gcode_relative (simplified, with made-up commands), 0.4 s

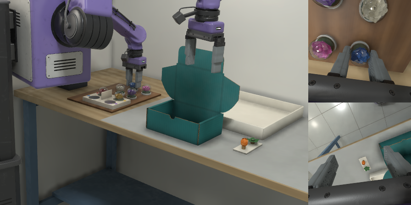R 379 -342 304, 0 0 -100, 0 100 0, 94. L 645 336 38, 0 0 -100, -26 97 0, 39. Base. Camera -554 -1283 614, 60 74 -31, 78 -62 5

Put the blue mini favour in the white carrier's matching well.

T2 G91 G1 X-6.1 Y-0.7 Z44.8 A0.0 B0.0 C0.0 S34.1
